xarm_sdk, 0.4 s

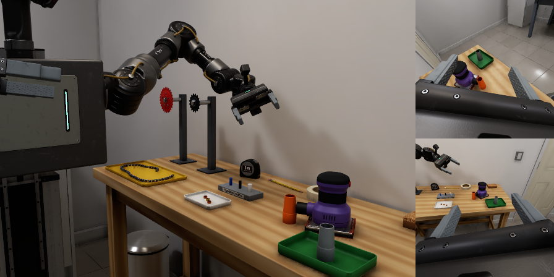R 426 -39 1181, 20 97 -14, 95 -16 29, 96. L 319 539 1092, 82 -49 -30, -57 -72 -41, 96. Camera 1092 -221 1197, -79 60 -16, 60 80 0
right.set_servo_cartesian([426.3, -38.6, 1180.8, 116.5, -71.4, 142.8])
right.set_gripper_position(740)
left.set_servo_cartesian([318.6, 539.1, 1092.1, -126.0, -59.8, -88.5])
left.set_gripper_position(740)

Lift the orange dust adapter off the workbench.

right.set_servo_cartesian([436.3, -18.7, 1169.3, 159.0, -78.3, 98.4])
right.set_gripper_position(462)
left.set_servo_cartesian([359.3, 528.0, 1069.9, -138.3, -62.1, -66.6])
left.set_gripper_position(580)
